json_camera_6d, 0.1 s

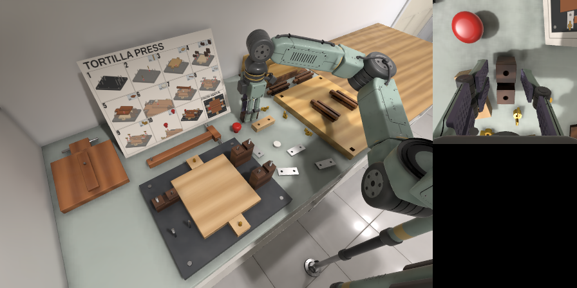R 114 -119 776, -3 64 77, -35 -73 59, 45. Base. Camera 1444, 3 -63 -78
{"arm": {"position": [0.114, -0.119, 0.776], "rotation": [-0.935, 0.257, -0.246, -0.355, -0.728, 0.587], "gripper": 0.045}, "base": [0.000, 0.000, 0.000]}

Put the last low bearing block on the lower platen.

{"arm": {"position": [0.114, -0.118, 0.778], "rotation": [-0.935, 0.256, -0.246, -0.354, -0.729, 0.586], "gripper": 0.044}, "base": [0.000, 0.000, 0.000]}
